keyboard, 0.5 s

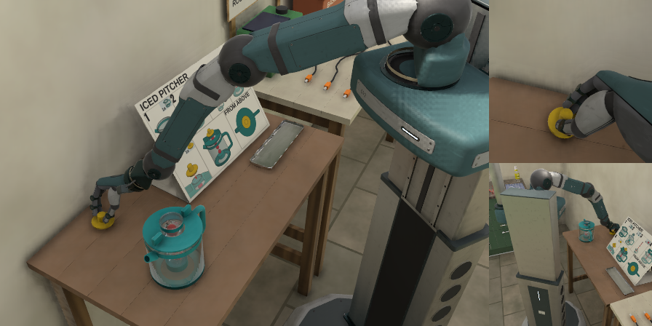R -365 941 888, -35 88 -32, -74 -5 67, 22, tips 15 28 125, 21 65 126, 4 66 126. Base. Camera 974, 0 65 76, 100 0 0

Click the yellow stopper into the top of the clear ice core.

> f1 x19 thumb -1 0 0 index 0 -4 -1 middle 0 -7 0
